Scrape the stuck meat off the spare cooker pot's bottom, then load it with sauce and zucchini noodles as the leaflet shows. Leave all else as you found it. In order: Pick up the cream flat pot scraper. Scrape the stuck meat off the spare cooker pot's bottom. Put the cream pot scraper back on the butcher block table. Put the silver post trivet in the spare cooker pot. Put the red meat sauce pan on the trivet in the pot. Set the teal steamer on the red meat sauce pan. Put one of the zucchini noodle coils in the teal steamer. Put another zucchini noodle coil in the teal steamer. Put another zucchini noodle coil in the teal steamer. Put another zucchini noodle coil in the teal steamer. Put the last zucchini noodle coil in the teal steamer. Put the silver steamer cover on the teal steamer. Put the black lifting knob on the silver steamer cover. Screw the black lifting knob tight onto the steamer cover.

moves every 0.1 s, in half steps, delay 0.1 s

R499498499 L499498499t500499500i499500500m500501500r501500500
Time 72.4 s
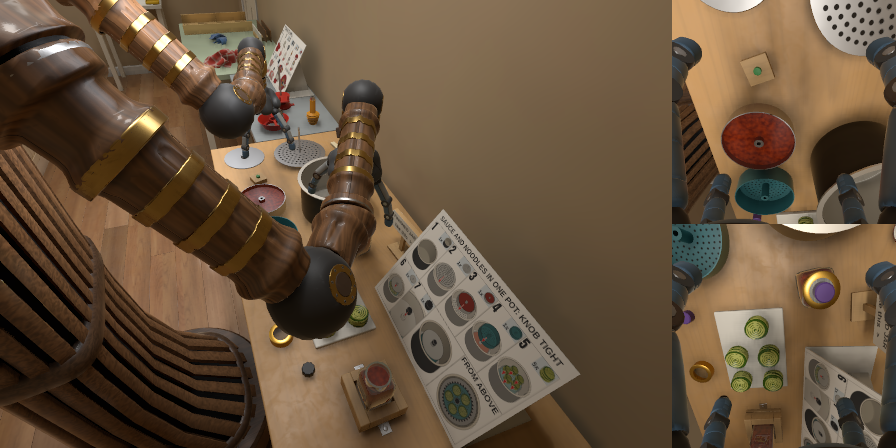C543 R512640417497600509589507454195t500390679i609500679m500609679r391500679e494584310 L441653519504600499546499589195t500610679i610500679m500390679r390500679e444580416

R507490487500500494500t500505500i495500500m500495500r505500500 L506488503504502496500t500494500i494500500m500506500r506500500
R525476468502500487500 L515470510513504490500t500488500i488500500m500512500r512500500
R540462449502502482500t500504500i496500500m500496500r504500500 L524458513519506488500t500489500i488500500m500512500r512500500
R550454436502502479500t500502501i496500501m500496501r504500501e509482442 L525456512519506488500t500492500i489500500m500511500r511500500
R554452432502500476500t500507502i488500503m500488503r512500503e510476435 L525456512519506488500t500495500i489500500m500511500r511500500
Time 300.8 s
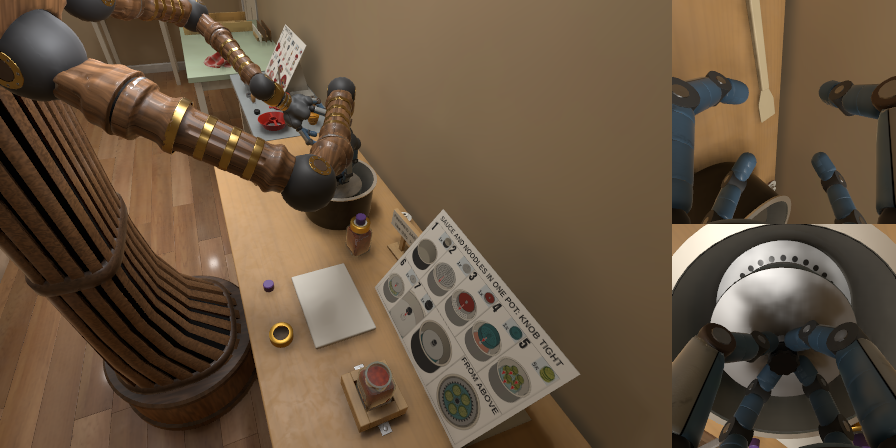C543 R506666484500600500549500413022t500479678i520494677m504521677r479506677e488597380 L491658549572565527513450586100t500560679i560500679m500440679r441500679e371577599

R498504499t500508496i489508495m496488495r511496495
R498500499t500499500i501500500m501500500r500500501
Rt500499500m500501500r499499500
Rt500498500i502500500m499501500r498499500
Rt500498499m499502499r498499499
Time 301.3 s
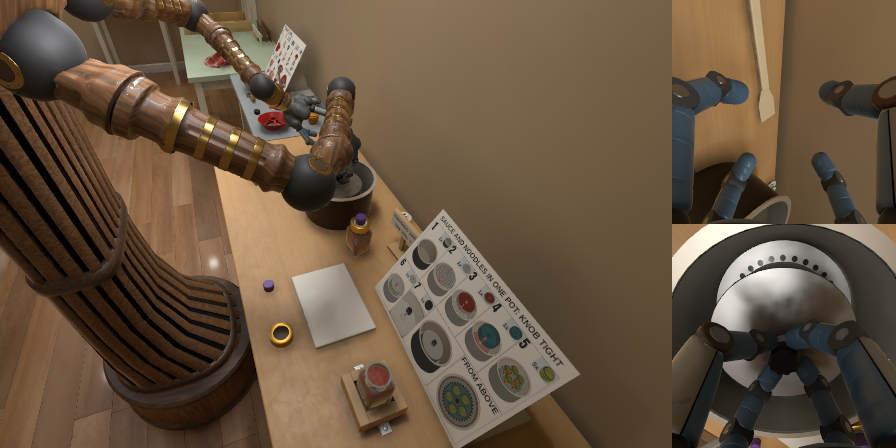C543 R505666484500600500548500412027t500477679i522493677m506523678r477507678e488597380 L491658549572565527513450586100t500560679i560500679m500440679r441500679e371577599

Rt500495500i505501500m499504500r496498500
Rt500490500i511504500m497512500r488495500
R497498497t500490501i511505501m496511501r487494501
Ri509504501r492496501
Rm498503501r497498501
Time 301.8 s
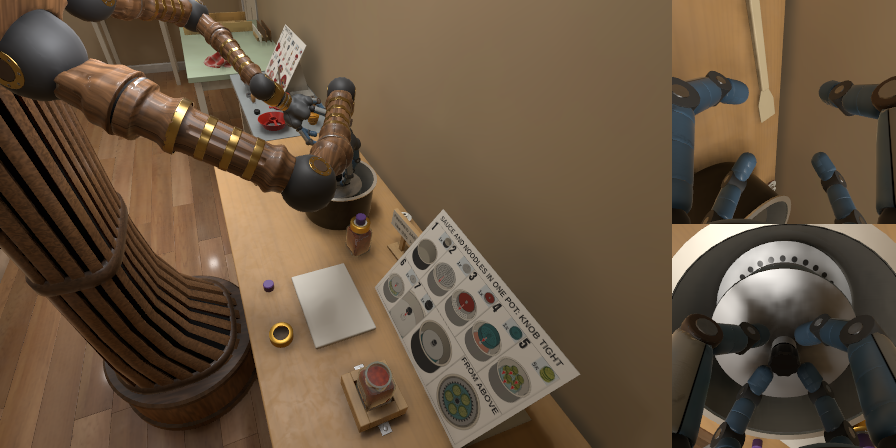C543 R505666484500600500547500412048t500466679i532498678m502534678r465501678e488597380 L491658549572565527513450586100t500560679i560500679m500440679r441500679e371577599

Ri502501501r500499501
R500498497t500501500i500501501
R500480497m499499500r501500500e507486504
R500456497t500498500i502501500m500502500r499500500e513474503
R511434481502496491500t500492500i507500500m500507500r493500500e516468482
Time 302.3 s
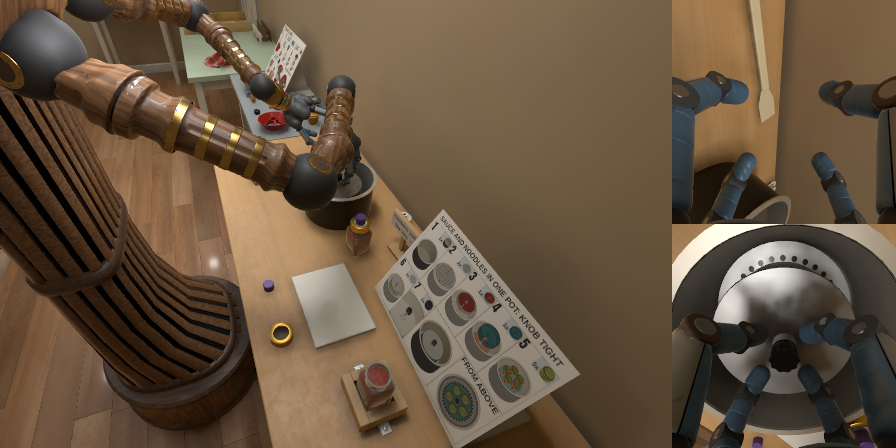C543 R505663484500600500547500412050t500465679i535500679m500535679r464500679e488596380 L491658549572565527513450586100t500560679i560500679m500440679r441500679e371577599

R527424460503490481500t500487500i513500500m500513500r487500500e516462456
R541426443505486475500t500484500i516500500m500517500r484500500e514460438
R547432435504486474500t500483500i518500500m500518500r482500500e507464430
R553438432504486474500e504462427
R554442430502486473500e500462423
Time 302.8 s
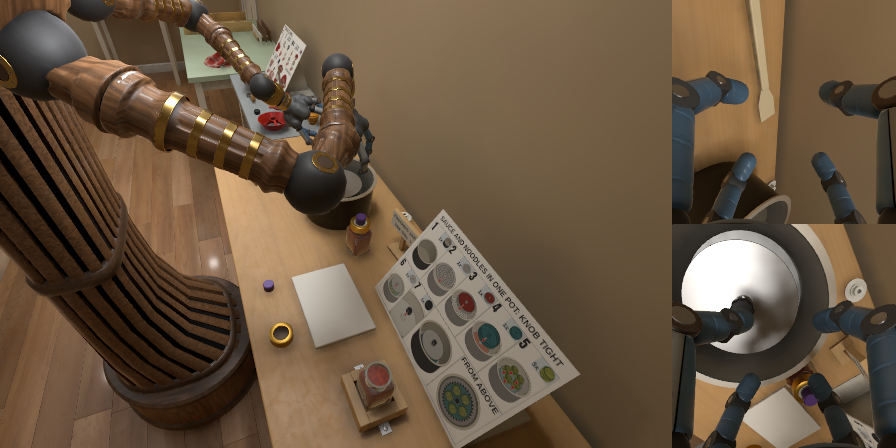C543 R516644471520598505556493417092t500444679i555500679m500555679r445500679e492587366 L491658549572565527513450586100t500560679i560500679m500440679r441500679e371577599

R555446429502488473500e495462422
R555446429501488474500
R554446428499488473500
R555448429501488472500e481468423
R557448427499488473500e478466424
